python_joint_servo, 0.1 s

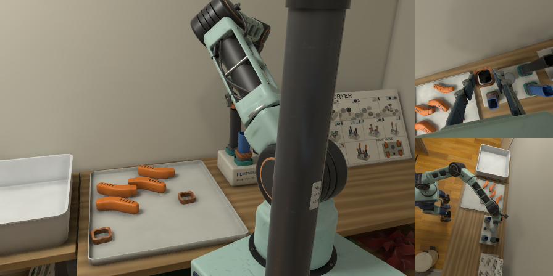R joints 3 52 -59 71 -116 -58 132, 657 -370 281, 46 -16 -87, -31 -95 1, 49. Torso joints 418. Base. Camera -317 415 608, 77 -52 -35, -56 -83 1
arm.servo_j([0.045, 0.902, -1.028, 1.236, -2.017, -1.010, 2.311])
arm.gripper.move(0.049)
torso.move(0.418)
base.move(0.000, 0.000, 0.000)

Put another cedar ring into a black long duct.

arm.servo_j([0.049, 0.907, -1.024, 1.234, -2.014, -1.006, 2.309])
arm.gripper.move(0.040)
